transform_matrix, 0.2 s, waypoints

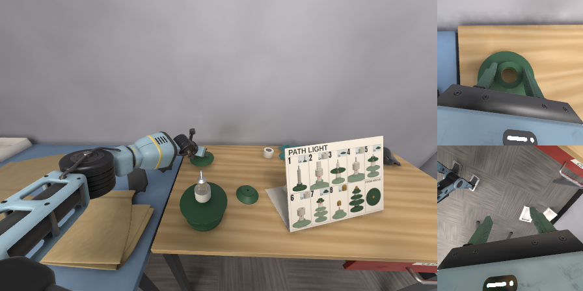R 303 -467 946, 0 -1 -100, 76 -65 1, 80. L 786 271 863, 70 -9 -70, -12 -99 1, 54. Base. Head 14 34. Camera 190 22 1352, 80 20 -57, 25 -97 0
right matrix: 0.645 0.764 0.004 0.303 0.764 -0.645 -0.009 -0.467 -0.004 0.008 -1.000 0.946; gripper: 0.080
left matrix: 0.700 -0.124 0.704 0.786 -0.083 -0.992 -0.092 0.271 0.710 0.006 -0.705 0.863; gripper: 0.054
base: 0.000 0.000 0.000
head: 0.251 0.601

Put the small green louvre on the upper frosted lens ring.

left matrix: 0.699 -0.125 0.704 0.786 -0.084 -0.992 -0.092 0.271 0.710 0.005 -0.704 0.866; gripper: 0.048
